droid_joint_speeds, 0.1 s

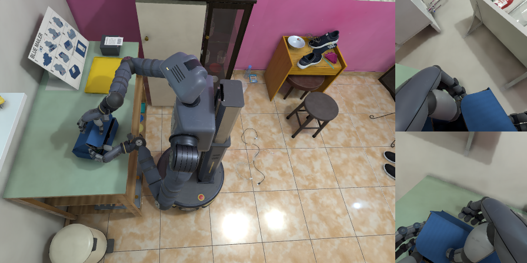R joints 73 22 -70 119 35 -90 91, 509 39 174, 15 34 -93, 99 -3 15, 63, tips 16 8 124, 21 85 126, 4 86 125, -13 86 121, -26 85 110. L joints 13 21 -56 120 -67 -84 162, 509 113 129, 96 -26 5, -26 -96 -2, 0, tips 15 -40 124, 21 -52 125, 4 -53 125, -12 -53 121, -26 -52 110. Torso joints 604. Base. Camera 88 562 1184, -8 -47 -88, -100 1 8

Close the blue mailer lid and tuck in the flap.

[-0.08, 0.04, -0.13, 0.14, -0.41, 0.06, 0.10, 0.72, 0.004, 0.053, -0.018, -0.002, -0.033, 0.000, 0.000, -0.017, 0.000, 0.000, -0.047, 0.000, 0.004, -0.016, 0.004, 0.00, 0.00, 0.00, -0.01, 0.00, 0.00, 0.00, 1.00, 0.000, 0.000, 0.000, 0.000, 0.000, 0.000, 0.000, 0.000, 0.000, 0.000, 0.000, 0.000, -0.010, 0.000, -0.005, 0.000, 0.000, 0.000, 0.00]
